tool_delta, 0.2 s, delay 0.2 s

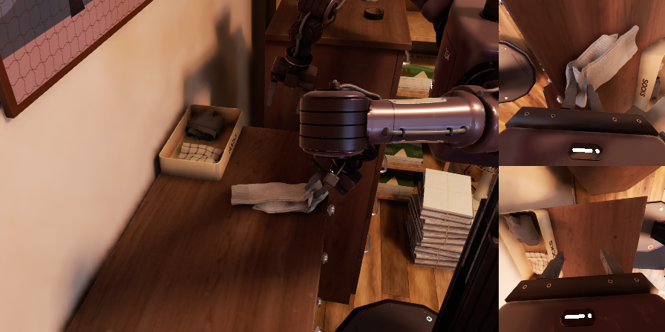R 91 625 1110, -21 98 4, 96 21 -20, 70. L 153 725 874, -40 87 29, -70 -50 51, 19. Base. Camera 766, 0 60 80, 100 0 0

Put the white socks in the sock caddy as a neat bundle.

R493501502498500500500 L501499487500500500519 B500500500
